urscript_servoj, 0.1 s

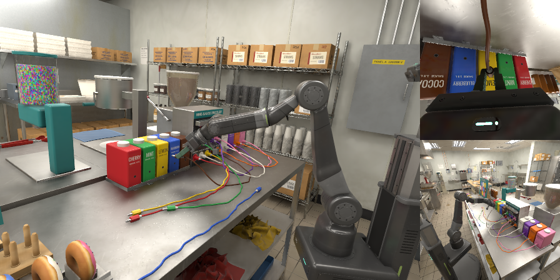R joints 6 30 77 -2 28 3, 713 -133 127, 70 -9 -71, 13 99 0, 16. Torso joints 340. Base. Camera 508 891 471, 7 -97 -25, -99 -9 7
servoj([0.0966, 0.5279, 1.3406, -0.0385, 0.4859, 0.0580])
rq_move(217)
set_torso([0.340])
set_base([0.000, 0.000, 0.0000])

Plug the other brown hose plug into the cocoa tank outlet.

servoj([0.1310, 0.4913, 1.4704, -0.3415, 0.4260, 0.4530])
rq_move(254)
